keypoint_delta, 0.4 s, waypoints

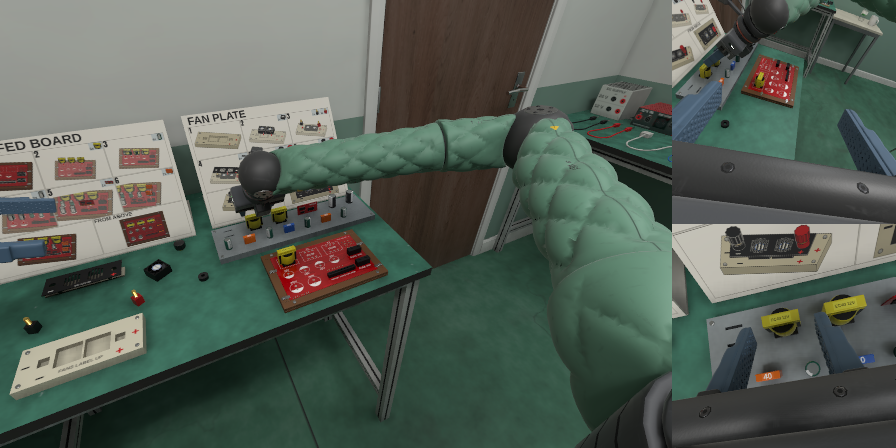R -199 454 680, -28 76 58, 90 0 44, 56. L -399 265 353, 84 27 48, 51 -4 -86, 110. Base. Camera 544, 0 59 80, 100 0 0

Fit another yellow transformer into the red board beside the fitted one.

R486513519500500501500500501 L500500500499500500499499500 B500500500
